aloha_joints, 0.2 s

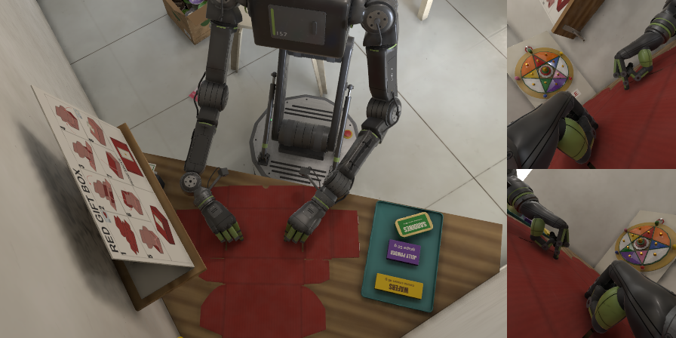R joints 41 4 -7 43 87 -52 -89, 663 -57 852, 39 53 -76, 44 62 66, 0, tips 21 44 80, 17 48 125, 6 43 74, -10 40 66, -22 39 60. L joints 23 15 -25 78 50 -18 -28, 630 86 851, 57 -31 -76, -67 37 -65, 0, tips 21 -45 80, 17 -49 125, 6 -44 75, -10 -40 66, -22 -39 60. Torso joints 450. Base. Camera 1025 225 2315, -37 -19 -91, -25 96 -9
[0.410, 0.265, -0.443, 1.358, 0.875, -0.321, -0.491, 0.00, 0.021, -0.045, 0.080, 0.017, -0.049, 0.125, 0.006, -0.044, 0.075, -0.010, -0.040, 0.066, -0.022, -0.039, 0.060, 0.720, 0.069, -0.117, 0.747, 1.520, -0.907, -1.555, 0.00, 0.021, 0.044, 0.080, 0.017, 0.048, 0.125, 0.006, 0.043, 0.074, -0.010, 0.040, 0.066, -0.022, 0.039, 0.060, 0.450, 0.000, 0.000, 0.000]

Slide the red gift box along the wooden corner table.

[0.410, 0.264, -0.449, 1.346, 0.877, -0.319, -0.495, 0.00, 0.022, -0.045, 0.081, 0.017, -0.048, 0.125, 0.006, -0.044, 0.075, -0.010, -0.040, 0.066, -0.022, -0.039, 0.059, 0.723, 0.066, -0.114, 0.726, 1.522, -0.907, -1.571, 0.00, 0.021, 0.044, 0.080, 0.017, 0.047, 0.125, 0.006, 0.043, 0.074, -0.010, 0.040, 0.066, -0.022, 0.038, 0.060, 0.449, 0.000, 0.000, 0.000]
